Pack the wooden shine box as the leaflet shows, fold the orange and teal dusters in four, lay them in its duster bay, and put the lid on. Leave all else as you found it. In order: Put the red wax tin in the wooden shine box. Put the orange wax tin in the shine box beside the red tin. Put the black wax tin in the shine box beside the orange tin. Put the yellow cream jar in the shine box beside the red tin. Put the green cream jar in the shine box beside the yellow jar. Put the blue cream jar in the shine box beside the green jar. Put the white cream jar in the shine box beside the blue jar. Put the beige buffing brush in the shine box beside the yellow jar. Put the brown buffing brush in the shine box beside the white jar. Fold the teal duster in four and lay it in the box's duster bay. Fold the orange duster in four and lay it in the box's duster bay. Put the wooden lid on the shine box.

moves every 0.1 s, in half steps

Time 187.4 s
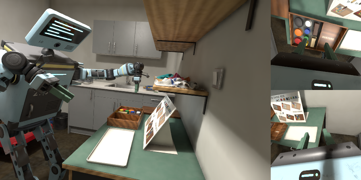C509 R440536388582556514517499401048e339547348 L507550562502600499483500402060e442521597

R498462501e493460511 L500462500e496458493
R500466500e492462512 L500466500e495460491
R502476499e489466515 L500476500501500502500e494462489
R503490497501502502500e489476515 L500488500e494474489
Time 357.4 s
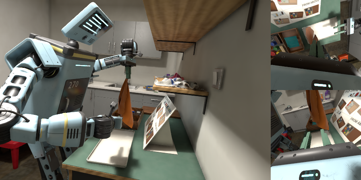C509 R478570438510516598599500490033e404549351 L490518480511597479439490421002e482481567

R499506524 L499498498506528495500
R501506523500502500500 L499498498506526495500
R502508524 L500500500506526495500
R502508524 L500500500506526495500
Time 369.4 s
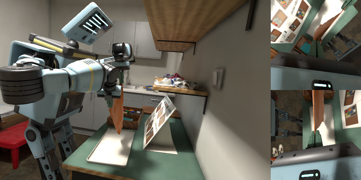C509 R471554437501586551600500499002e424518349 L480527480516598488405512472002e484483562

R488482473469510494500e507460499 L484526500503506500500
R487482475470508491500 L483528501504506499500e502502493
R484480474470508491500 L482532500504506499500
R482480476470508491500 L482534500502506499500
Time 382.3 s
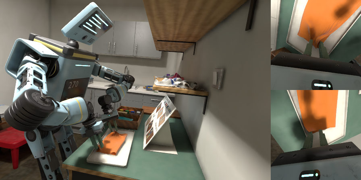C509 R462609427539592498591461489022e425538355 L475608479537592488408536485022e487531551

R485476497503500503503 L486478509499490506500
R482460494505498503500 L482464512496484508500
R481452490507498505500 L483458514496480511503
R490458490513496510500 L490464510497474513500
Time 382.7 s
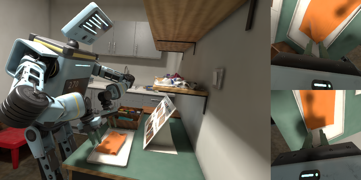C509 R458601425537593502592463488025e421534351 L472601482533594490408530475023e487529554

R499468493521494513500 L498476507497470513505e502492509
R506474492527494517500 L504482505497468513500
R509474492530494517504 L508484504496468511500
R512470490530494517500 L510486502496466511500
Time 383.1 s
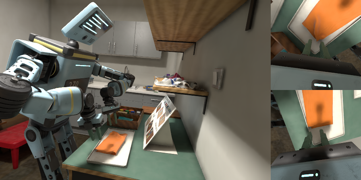C509 R459595424526594520596476487029e413526345 L472596483526596494414521454028e487528556

R514466489530494517500 L510488502497466513504
R515466487530494517500 L510488500497466513500
R515466487530494517503 L510490500496468511500
R515466487530494517500 L511492501496468511500
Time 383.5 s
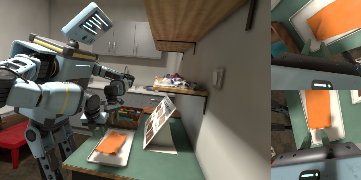C509 R462588421513590542599491487032e406520342 L474594483518598497427512433032e486529558

R517466489531494516500 L511492501496468511503
R518466490535496508500 L510494500498470510500
R518466490536498499503 L510494500499472508500e500496503
R517466489536498496500 L510494500499474506500
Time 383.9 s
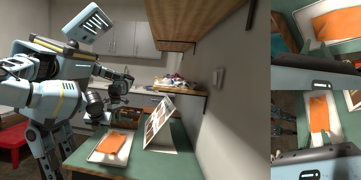C509 R466580419507578563599500489035e402519340 L477592483511599499443505418035e486530559

R518466490536498496500 L513494500499474506504
R521468491534500498500 L511498501499474508500
R521468491534500498503 L513496500499474508500
R520466489536498496500 L513498500499474506500
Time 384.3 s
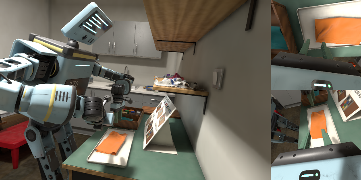C509 R470573417508559581599500490038e399520340 L479591483506600500460502408039e486530560

R518466488536498496500e501508502 L512498498499474506500
R517468489533500496500e504508502 L512500498499476506500
R516472492529500497500e504510502 L510500500499478506503
R511482494522500498500 L507500499501484504500
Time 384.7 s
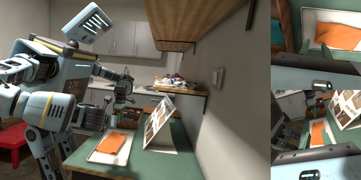C509 R474566414509537592600500490038e399522340 L482591483502600500477500403042e485531560

R507486496514500499500 L504500499500490503500
R503492497 L502500499
R502498499503500500500 L500500500500498500500
hold
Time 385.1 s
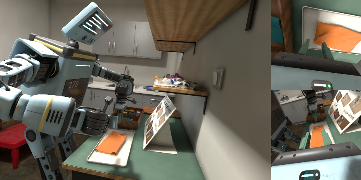C509 R475564413509531595600500490038e400523341 L482591483500600500482500402042e485531560

hold
hold
L502510499
L502520496
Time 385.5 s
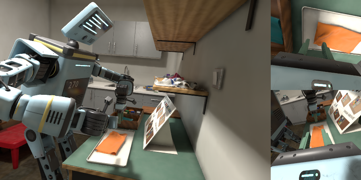C509 R475565413509531595600500490038e400523341 L483592483500600500482500402042e485532560

L503532495498500501500
L504540492
L504544492
L505542491497500500500
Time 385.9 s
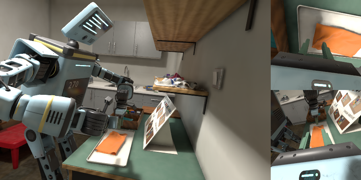C509 R475565413509531595600500490038e400524341 L483601481500600499482499402042e484536558

L504544492
L502544493
L502540496
L500534497
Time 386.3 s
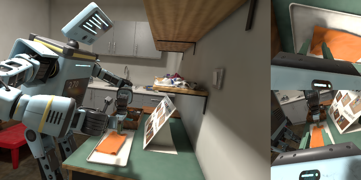C509 R475565413509531595600500490038e400523341 L484610480500600498482498402042e483541557

L499526498
L500518500
L500508500
L500504500
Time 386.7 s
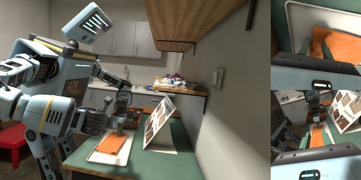C509 R475565413509531595600500490038e400523341 L484613479500600498482498402042e482543556

hold
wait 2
L500504500498500501496
L499504498497500500492
L499504498
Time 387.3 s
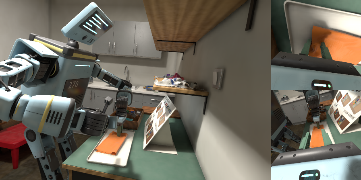C509 R475565413509531595600500490038e400524341 L484613479500600496482496402034e482543557

L499504498500500500495
hold
L499502498501500502496
L500502497e502494493
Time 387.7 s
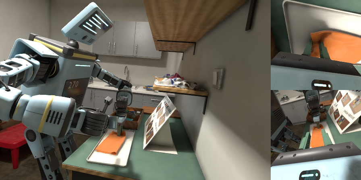C509 R475565413509531595600500490038e400524341 L484613478500600496482496402025e482543557

L500502497500500500496
hold
L499502498500500500496
L499502496
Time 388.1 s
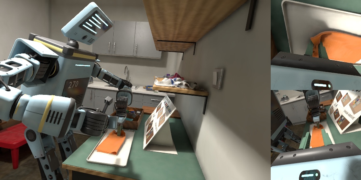C509 R475565413509531595600500490038e400523341 L484612478500600496482496402017e482542556

L499502496503500500496
hold
L500502497500500500493
L499502496500500500493
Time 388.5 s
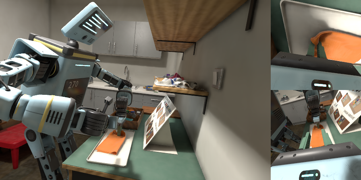C509 R475565413509531595600500490038e400523341 L483612477500600497482497402010e482542555

L500502497500500500495
L500502497500500500495
hold
L500502500
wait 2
L501492504
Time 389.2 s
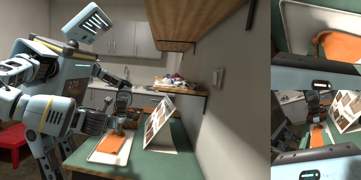C509 R475565413509531595600500490038e400523341 L483612477500600497482497402009e482542554

L500482510
L503466513503500500500
L501456517504500499500
L501454520
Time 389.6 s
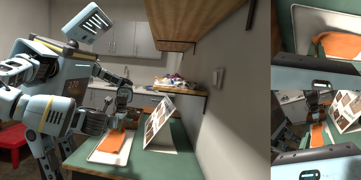C509 R475564413509531595600500490038e400523341 L484605480501600498482498402009e483539557

L502456524503500500500
L502458527
L504460530503500500500
L502464534
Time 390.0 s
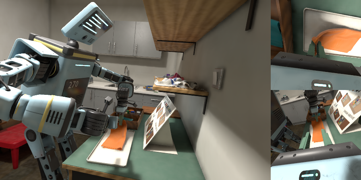C509 R475565413509531595600500490038e400523341 L484596486501600500482500402009e484534562

L502466534
L502468537
L503468539
L502468540
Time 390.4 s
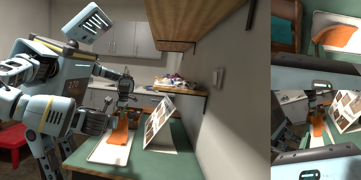C509 R475565413509531595600500490038e400523341 L485589494500600500482500402009e483530571

L502468540
L502474540e492476540
L503478541
L504482546
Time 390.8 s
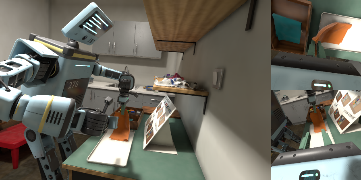C509 R475565413509531595600500490038e400524341 L485583503500600500482500402009e481525579

L504486549
L502492550
L502494550
L502496550
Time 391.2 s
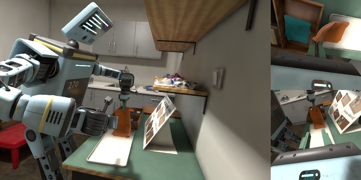C509 R475565413509531595600500490038e400524341 L486581514501600500482500402009e476523589

L502498550
L502498550
L504498549
L504498549
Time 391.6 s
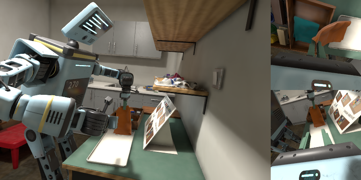C509 R475565413509531595600500490038e400524341 L487581525501600500482500402009e469521599

L505498550
L505498550
L505498550
L505498550e464482535
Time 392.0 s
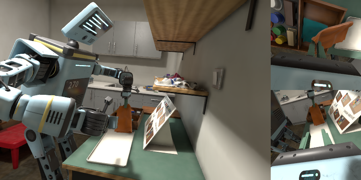C509 R475565413509531595600500490038e400524341 L488580536500600500482500402009e462519607

L507500549
L508500550
L507500549
L506498545
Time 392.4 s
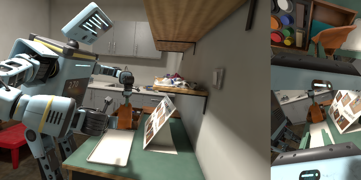C509 R475565413509531595600500490038e400523341 L490580546501600500482500402009e454516613

L506498539
L506500529
L504500520
hold
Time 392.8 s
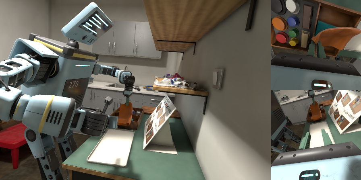C509 R475565413509531595600500490038e400523341 L491580552501600500482500402009e449515616

hold
L500500500
hold
hold
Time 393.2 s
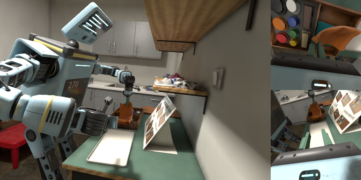C509 R475565413509531595600500490038e400523341 L491580552501600500482501402009e449515617

hold
hold
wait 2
L500504503
L501508507
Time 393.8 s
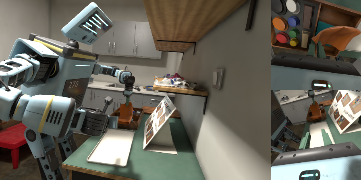C509 R475565413509531595600500490038e400523341 L491581552501600500482501402009e449515617

L502514512
L503518516
L504518517
L504518517
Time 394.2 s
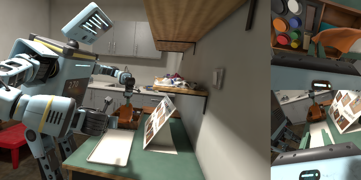C509 R475565413509531595600500490038e400523341 L491584556500600500482500402009e447516618

L504518517
L504516517
L505514519
L504512520
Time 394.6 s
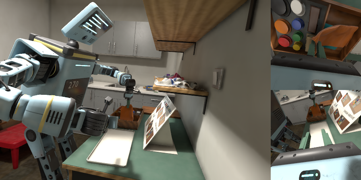C509 R475565413509531595600500490038e400523341 L492588560500600500482501402009e445516618

L502510519
L503508516
L503506513
L503506510
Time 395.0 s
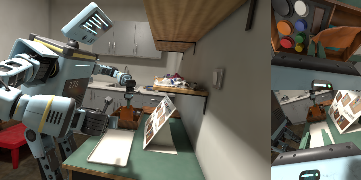C509 R475565413509531595600500490038e400523341 L493589563501600500482500402009e443516619

hold
hold
hold
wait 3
L500500500498500501500
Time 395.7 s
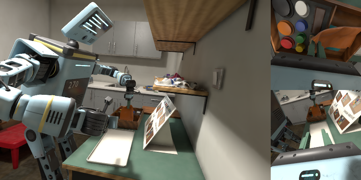C509 R475565413509531595600500490038e400523341 L493590563500600500482500402009e443516620

hold
hold
hold
L504494505
L508490506
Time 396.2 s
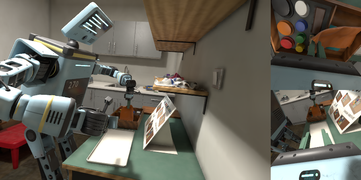C509 R475565413509531595600500490038e400523341 L493589564500600500482500402009e443516620

L512484508502500499500
L511480504
L507482489504498499500
L501486476507498499500
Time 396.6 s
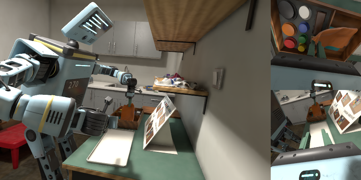C509 R475564414509531595600500490038e400523341 L495586564501600501483501402009e444515619

L499486470509498498500
L499488470509500498500
L496492470507500499500
L497496468507498499500e533500480
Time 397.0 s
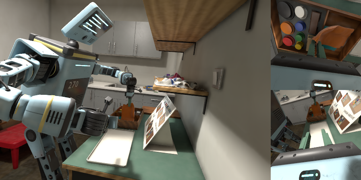C509 R475565413509531595600500490038e400523341 L495583557502600507483508402009e450516616

L497500468509498498500
L497504468509498498500
L494508468509498498500
L496510470509500498500
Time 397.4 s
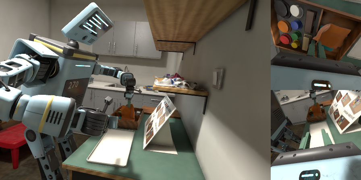C509 R475564413509531595600500490038e400524340 L494584550503599514485514402009e457518611

L496510470507500499500
L497510468507498499500
L499512470509498498500
L497514471509498498500
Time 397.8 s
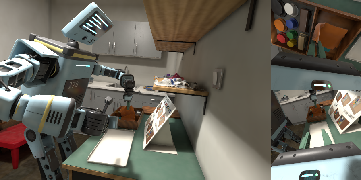C509 R475565413509531595600500490038e400524340 L493586544504598520486520403008e464520604

L497516471507500499500
L496516473506500498500
L498516476506498498500
L498512478504498499500
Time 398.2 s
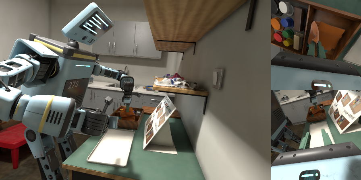C509 R475565413509531595600500490038e400524340 L493590538505597525488525404008e469524598

L499510483504500499500
L498508488
hold
hold
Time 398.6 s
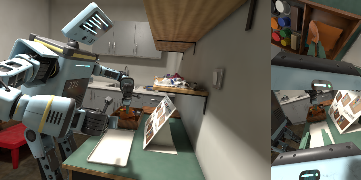C509 R475565413509531595600500490038e400524340 L492591536506596527488527405008e471525595

hold
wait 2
L501504494501500502500
L500508490503500500500
L501514486504500499500
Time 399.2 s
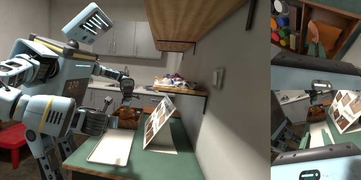C509 R475565413509531595600500490038e400524340 L492592534505596528488529405008e472526593

L502518483504502499500
L500520482504502499500
L500520482504502499500
L500520482504502499500
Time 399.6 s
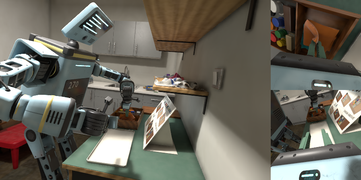C509 R475565413509531595600500490038e400524340 L493597530506595531487532406008e475529588

L500522482504502502500
L500524484504502502500
L501524486503504500500
L500522487502504499500
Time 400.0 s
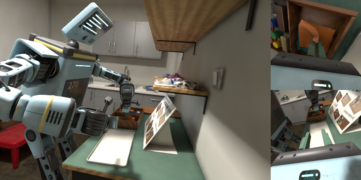C509 R475565413509531595600500490038e400524340 L493602527506594534484534407008e477532583

L500520490502502499500
L498514491503502500500
L501510494
Le502496493
